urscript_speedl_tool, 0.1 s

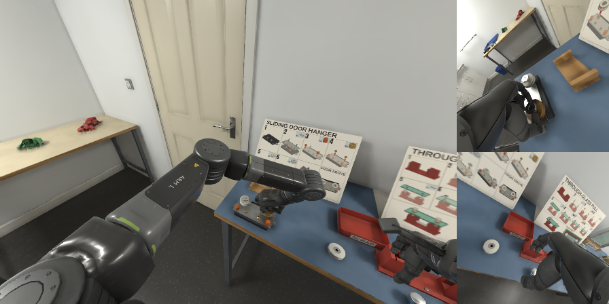R 406 440 172, -1 100 0, 68 0 73, 59, tips 15 10 124, 23 84 125, 6 84 125, -10 40 67, -22 39 60. L 149 533 398, 0 100 1, 90 1 -44, 14, tips 18 -27 107, 17 -67 109, 6 -45 63, -10 -43 56, -22 -41 51. Base. Camera 576, -1 54 84, 100 1 0

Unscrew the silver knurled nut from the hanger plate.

speedl(in_tool([0.000, 0.000, 0.000, 0.00, 0.00, 0.00]), a=5) # right
rq_move(96) # right
set_thumb([0.000, 0.000, 0.000]) # right
set_index([0.000, 0.000, 0.000]) # right
set_middle([0.000, 0.000, 0.000]) # right
set_ring([0.000, 0.000, 0.000]) # right
set_little([0.000, 0.000, 0.000]) # right
speedl(in_tool([0.000, 0.000, 0.000, -0.02, 0.01, 2.00]), a=5) # left
rq_move(209) # left
set_thumb([0.000, 0.000, 0.000]) # left
set_index([0.000, 0.000, 0.000]) # left
set_middle([0.000, 0.000, 0.000]) # left
set_ring([0.000, 0.000, 0.000]) # left
set_little([0.000, 0.000, 0.000]) # left
set_base([0.000, 0.000, 0.00])
